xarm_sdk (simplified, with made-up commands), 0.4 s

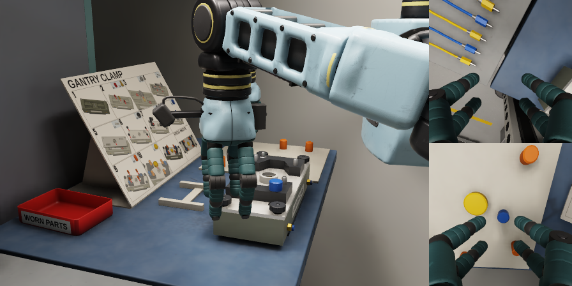R 402 -339 83, -1 -6 -100, 100 -6 -1, 35, tips 19 -26 131, 19 25 131, -19 26 131, -19 -26 131. L 327 317 149, 0 0 -100, 34 -94 0, 52, tips 18 34 131, 19 -34 131, -19 -34 131, -19 34 131. Base. Camera 225 847 370, 21 -94 -26, -98 -22 0
right.set_servo_cartesian([401.7, -339.3, 82.5, -179.4, 3.3, 86.7])
right.set_gripper_position(263)
right.move_thumb(19.0, -25.6, 130.6)
right.move_index(18.6, 25.1, 131.0)
right.move_middle(-18.6, 25.7, 131.0)
right.move_ring(-18.6, -25.8, 130.9)
left.set_servo_cartesian([327.5, 316.6, 148.5, 179.9, -0.1, 19.7])
left.set_gripper_position(396)
left.move_thumb(18.4, 33.9, 131.1)
left.move_index(18.6, -34.3, 131.0)
left.move_middle(-18.6, -34.2, 131.1)
left.move_ring(-18.6, 33.8, 130.8)
base.move(0.0, 0.0, 0.0)

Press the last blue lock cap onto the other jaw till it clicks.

right.set_servo_cartesian([408.9, -363.7, 56.9, -179.4, 3.8, 91.2])
right.set_gripper_position(264)
right.move_thumb(19.0, -24.9, 130.7)
right.move_index(18.6, 25.5, 131.1)
right.move_middle(-18.6, 25.2, 131.3)
right.move_ring(-18.6, -25.0, 130.5)
left.set_servo_cartesian([327.6, 316.7, 148.5, 180.0, 0.0, 19.7])
left.set_gripper_position(397)
left.move_thumb(18.4, 34.1, 131.1)
left.move_index(18.6, -34.1, 131.0)
left.move_ring(-18.6, 34.8, 130.8)
base.move(0.1, 0.0, 0.0)
